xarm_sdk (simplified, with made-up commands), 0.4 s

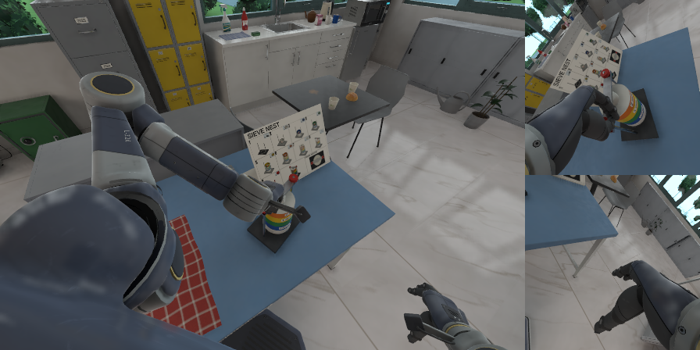R 353 -268 902, 0 1 -100, 100 0 0, 96, tips 15 -12 123, 21 102 125, 4 107 125, -12 107 122, -28 105 102. L 375 162 1019, 0 -1 -100, -99 -13 0, 0, tips 9 -47 118, 21 -48 120, 7 -56 121, -10 -43 56, -22 -42 51. Base. Head 30 48. Camera 100 39 1511, 58 33 -74, 50 -87 0
right.set_servo_cartesian([352.6, -267.6, 901.8, 180.0, -0.4, 90.2])
right.set_gripper_position(850)
right.move_thumb(15.1, -11.9, 123.1)
right.move_index(20.6, 101.6, 125.5)
right.move_middle(4.2, 106.7, 124.9)
right.move_ring(-12.4, 107.0, 121.7)
right.move_little(-28.2, 104.8, 101.9)
left.set_servo_cartesian([375.2, 162.0, 1019.1, 180.0, -0.5, -82.6])
left.set_gripper_position(0)
left.move_thumb(9.3, -46.6, 118.4)
left.move_index(21.4, -47.7, 119.7)
left.move_middle(7.1, -56.1, 121.2)
left.move_ring(-10.0, -43.1, 55.8)
left.move_little(-21.7, -41.8, 50.5)
base.move(0.0, 0.0, 0.0)
head.move(29.9, 48.1)

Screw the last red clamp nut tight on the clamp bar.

right.set_servo_cartesian([352.8, -267.3, 901.8, 180.0, -0.4, 90.2])
right.move_thumb(15.0, -12.0, 123.4)
right.move_index(20.9, 105.7, 123.4)
right.move_ring(-12.5, 107.2, 122.1)
right.move_little(-28.2, 104.9, 101.2)
left.set_servo_cartesian([376.5, 165.3, 1019.9, 180.1, -0.3, -83.3])
left.set_gripper_position(26)
left.move_thumb(15.2, -34.1, 124.4)
left.move_index(23.4, -54.2, 125.5)
left.move_middle(6.6, -56.7, 125.3)
left.move_ring(-10.0, -40.1, 65.8)
left.move_little(-20.7, -38.8, 59.5)
base.move(0.2, -0.2, 0.0)
